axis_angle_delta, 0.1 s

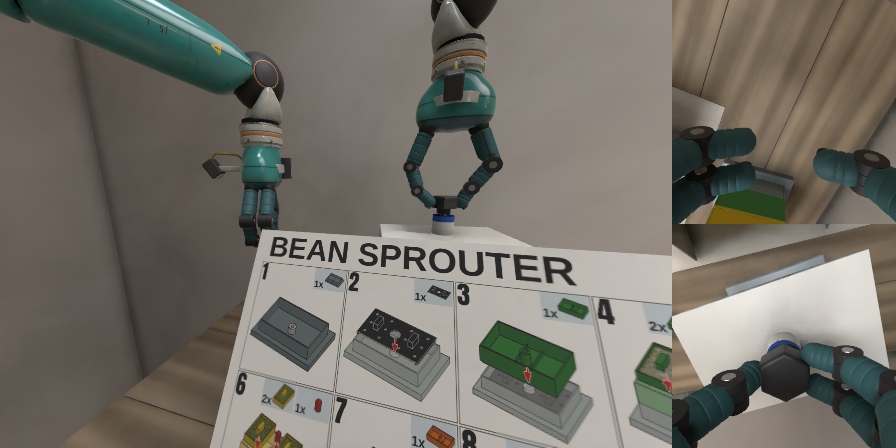R 517 -132 289, -1 0 -100, 37 93 0, 23, tips 0 -20 145, 12 19 146, -12 20 146. L 545 131 212, 0 0 -100, 99 14 0, 33, tips 0 26 129, 12 -24 131, -12 -24 131. Base. Camera 201 4 314, 98 5 -20, 5 -100 0

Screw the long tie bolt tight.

right position: 0.0 0.1 0.0; rotation: 0.01 -0.07 -1.00 2.7; gripper: 0.9; thumb: 0.0 0.3 -0.1; index: 0.0 -0.1 0.0; middle: 0.0 -0.2 0.0
left position: 0.0 0.0 0.0; gripper: 3.3; thumb: 0.0 0.0 0.0; index: 0.0 0.0 0.0; middle: 0.0 0.0 0.0
base: 0.0 0.0 0.0
